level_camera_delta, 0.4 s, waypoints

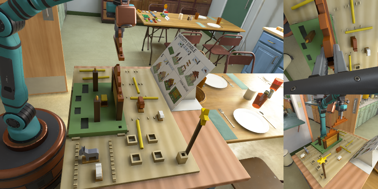R -60 286 792, 0 100 1, 98 0 21, 12. Base. Camera 1530, 8 60 80, 99 -14 0

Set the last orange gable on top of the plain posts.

R431547367499498500488 B500500500
